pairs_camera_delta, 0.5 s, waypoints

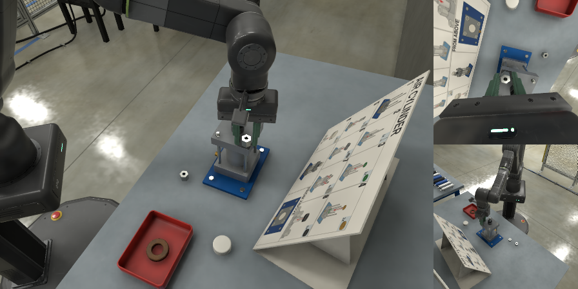R 63 -13 670, 4 66 75, -99 -7 12, 26. Base. Camera 660, -4 -65 -76

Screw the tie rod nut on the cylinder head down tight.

position x=+0 y=+0 z=+0 rotation rx=-2.8 ry=-43.2 rz=-49.9 | base forward=+0 left=+0 turn_left=+0.0
